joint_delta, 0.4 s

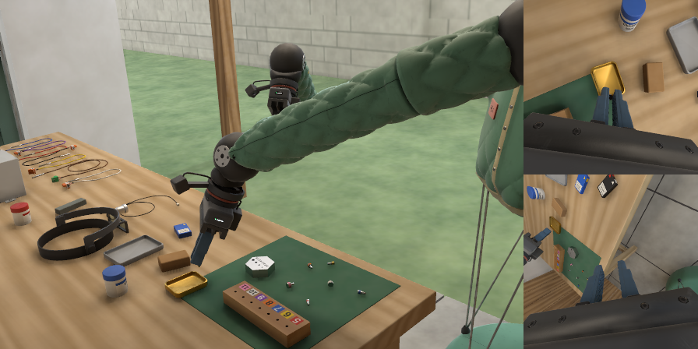R joints 71 23 -55 111 -105 88 -91, 724 98 160, 20 51 -84, -13 -83 -54, 24. L joints -49 131 33 98 -88 45 50, 885 442 60, 44 5 -90, 10 -99 0, 7. Torso joints 536. Camera 732 1359 568, 2 -93 -36, -100 0 -7

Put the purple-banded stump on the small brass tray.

R515486474476487504431500 L464508511459515475454497
